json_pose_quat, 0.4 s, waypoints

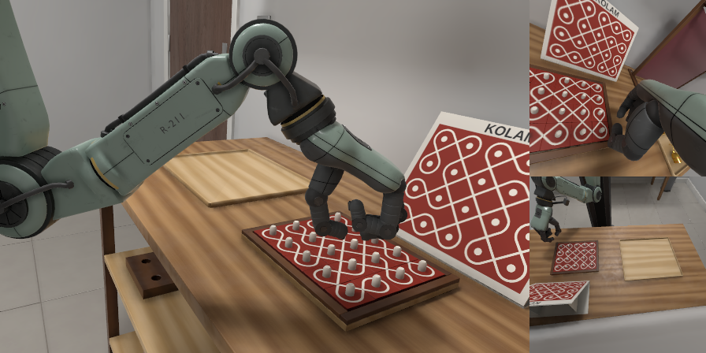R 438 -357 101, 2 -2 -100, 70 -71 3, 5, tips 22 39 128, 24 74 131, 8 53 89, -13 49 80. Base. Camera 13 -619 340, 66 68 -31, 73 -68 7
{"arm": {"position": [0.438, -0.357, 0.101], "rotation": [0.015, 0.925, 0.378, 0.007], "gripper": 0.005, "thumb": [0.022, 0.039, 0.128], "index": [0.024, 0.074, 0.131], "middle": [0.008, 0.053, 0.089], "ring": [-0.013, 0.049, 0.080]}, "base": [0.000, 0.000, 0.000]}

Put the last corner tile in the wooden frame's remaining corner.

{"arm": {"position": [0.432, -0.349, 0.141], "rotation": [0.003, 0.926, 0.379, 0.002], "index": [0.023, 0.074, 0.131], "middle": [0.007, 0.053, 0.089], "ring": [-0.013, 0.049, 0.079]}}
